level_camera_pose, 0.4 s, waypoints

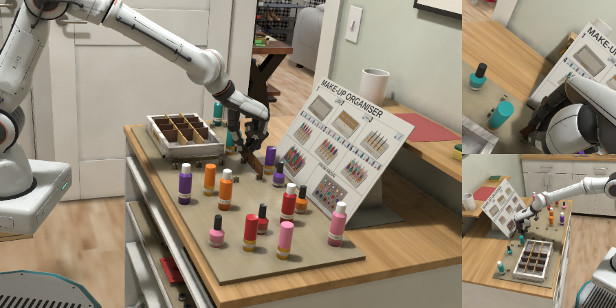R 93 599 1427, 6 100 2, 92 -6 38, 0, tips 21 56 177, 33 77 178, 9 76 178, -14 57 87, -29 56 78. Camera 668, 3 40 92, 100 -8 0
R523650607506600502592494538000t500500500i500500500m500500500r500500500l500500500

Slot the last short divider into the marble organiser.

R523643607506600502592494538000t501509497i499497499m500495498r499502494l499502495
